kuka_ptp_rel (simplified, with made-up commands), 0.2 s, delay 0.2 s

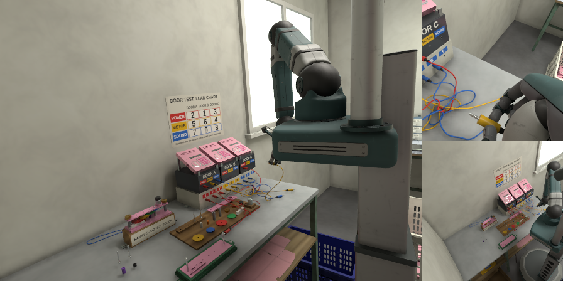R joints 52 46 139 -34 56, 321 -279 186, 45 24 -86, -11 -94 -32, 0, tips 18 36 106, 19 56 107, 7 45 63. Torso joints 841. Camera -76 733 527, 58 -79 -18, -81 -57 -10

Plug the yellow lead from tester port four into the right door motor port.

PTP_REL {A1 0.92, A2 0.42, A3 -6.77, A4 7.10, A5 2.70}
SET_thumb({thumb_x 0.0, thumb_y -3.1, thumb_z 2.0})
SET_index({index_x -0.2, index_y 3.0, index_z 2.1})
